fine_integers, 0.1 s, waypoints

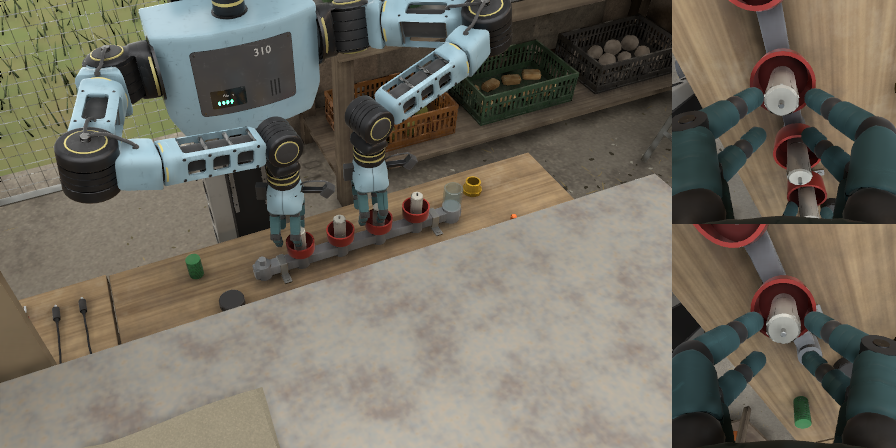R 339 -3 896, 0 0 -100, 91 -42 0, 30, tips 18 -23 131, 19 23 131, -19 23 131, -19 -24 131. L 343 163 896, 0 0 -100, 98 -21 0, 31, tips 18 23 131, 19 -23 131, -19 -23 131, -19 23 131. Base. Camera 1195 -212 1783, -67 24 -70, 36 93 -3
33854,-296,89567,-26409,-16977,6,3030,1839,-2326,13145,1857,2324,13067,-1857,2326,13092,-1857,-2367,13098,34312,16267,89648,-24399,-19706,8,3056,1801,2340,13131,1857,-2336,13097,-1857,-2317,13085,-1857,2334,13122,0,0,0

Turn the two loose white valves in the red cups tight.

35536,-192,89552,-15049,-27634,7,2975,1840,-2292,13048,1857,2298,13060,-1857,2303,13049,-1857,-2376,13092,36065,16857,89643,-12194,-28905,-51,3167,1804,2334,13134,1857,-2326,13102,-1857,-2340,13131,-1857,2351,13129,-5,28,1
